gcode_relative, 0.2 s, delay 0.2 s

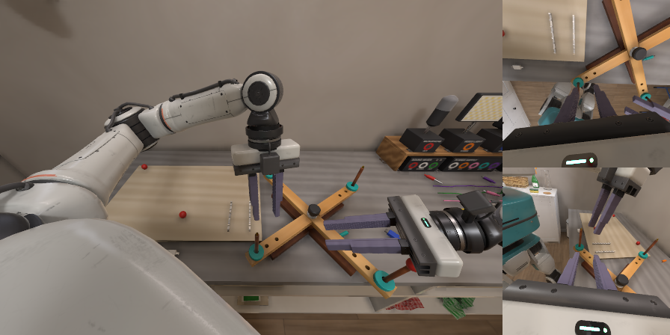R 389 15 183, -33 82 -47, 93 38 0, 35. L 352 158 191, -17 -19 -97, 73 -69 1, 38. Base. Head 36 40. Camera 139 49 527, 62 44 -64, 58 -81 0

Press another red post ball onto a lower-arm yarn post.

T1 G91 G1 X-24.3 Y31.5 Z-11.1
T2 G91 G1 X-10.6 Y43.4 Z-14.0 A0.1 B0.1 C-2.2 S37.8
